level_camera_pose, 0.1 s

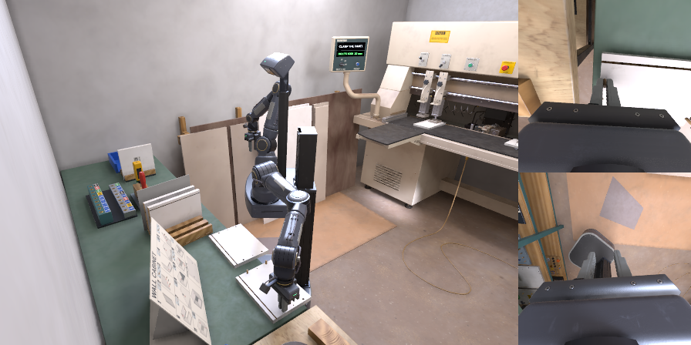R -49 790 2032, -1 100 0, 73 0 69, 34. L 77 902 793, 0 100 0, -58 0 82, 6. Base. Camera 946, 0 43 90, 100 1 0
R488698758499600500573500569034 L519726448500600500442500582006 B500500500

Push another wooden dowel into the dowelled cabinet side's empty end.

L519726448500600500442500582021
